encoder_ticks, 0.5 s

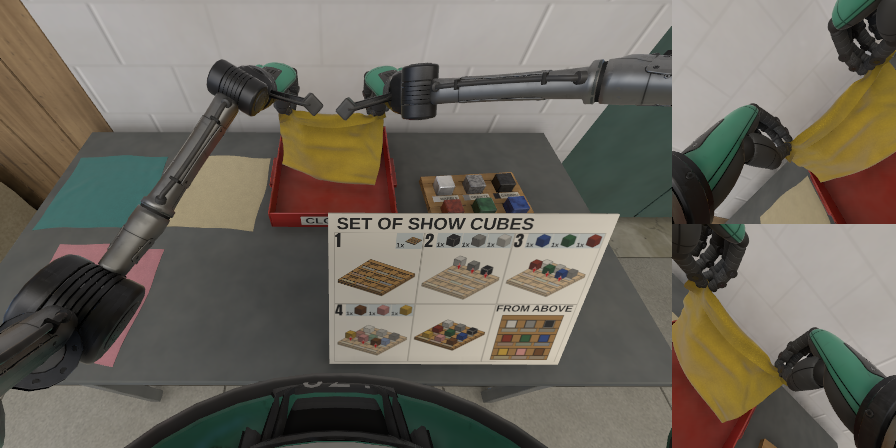R joints 93 30 -115 85 27 -40 81, 646 -80 228, 37 -2 -93, 90 25 36, 0, tips 15 49 121, 22 54 125, 4 54 125, -12 50 122, -28 52 109. L joints 37 15 -31 87 10 -56 17, 647 97 234, 37 1 -93, -90 24 -36, 0, tips 15 -45 122, 21 -56 125, 5 -54 124, -12 -51 122, -27 -53 109. Torso joints 395. Base. Head 0 54. Camera 79 0 624, 58 0 -82, 0 -100 0
3110,2391,743,3020,2354,1590,2973,0,15,49,121,22,54,125,4,54,125,-12,50,122,-28,52,109,2471,2221,1700,3032,2157,1409,2244,0,15,-45,122,21,-56,125,5,-54,124,-12,-51,122,-27,-53,109,395,0,0,2048,2048,2662

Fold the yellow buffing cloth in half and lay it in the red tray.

3196,2464,754,3187,2410,1501,2950,0,18,65,112,20,41,119,4,48,122,-12,50,122,-28,53,109,2457,2262,1712,3201,2178,1273,2263,0,18,-63,112,20,-42,119,5,-48,122,-12,-51,122,-28,-53,109,392,0,0,2048,2046,2661
